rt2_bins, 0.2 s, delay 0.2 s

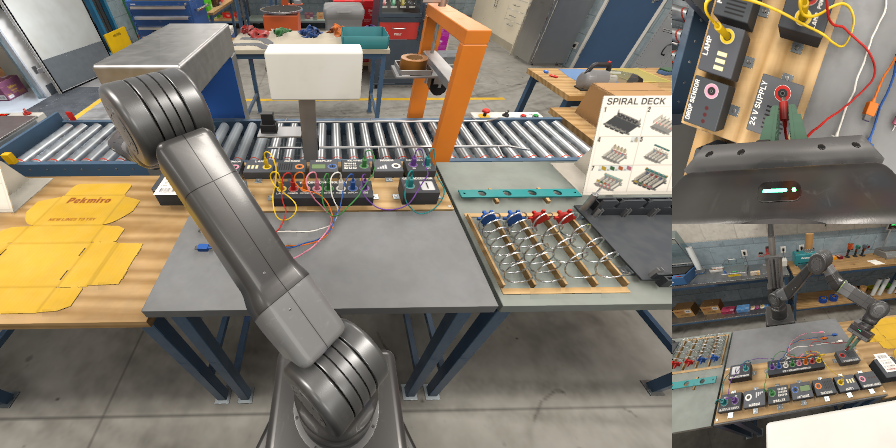R 596 345 950, 22 -40 -89, -91 -40 -4, 13. Base. Head 0 45. Camera -87 3 1452, 71 0 -71, 0 -100 0

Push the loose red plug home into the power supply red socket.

0 130 125 130 155 138 125 255 128 128 128 128 128
